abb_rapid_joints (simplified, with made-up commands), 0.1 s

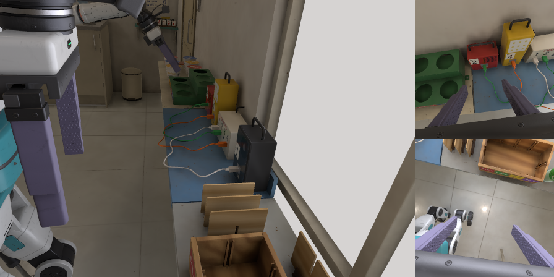R joints 151 77 -114 118 -60 115 -135, 301 -360 278, 0 0 -100, 0 -100 0, 128. L joints 105 77 -91 94 -94 69 13, 569 460 208, 57 -4 -82, -8 -100 0, 80. Torso joints 352. Base. Camera 378 -673 488, 26 85 -46, 96 -25 8
T_ROB_R: MoveAbsJ [151.4,76.6,-114.0,118.1,-59.8,114.8,-134.6], v10, fine, tool0;
T_ROB_R: g_MoveTo 128.0;
T_ROB_L: MoveAbsJ [104.9,76.8,-90.9,93.5,-93.6,69.2,13.1], v10, fine, tool0;
T_ROB_L: g_MoveTo 80.4;
Set_torso [352.1];
Set_base [0.0,0.0,0.0];

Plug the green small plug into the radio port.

T_ROB_L: MoveAbsJ [105.0,76.8,-90.7,93.3,-93.2,69.7,12.8], v30, fine, tool0;
Set_base [-0.1,0.0,0.0];
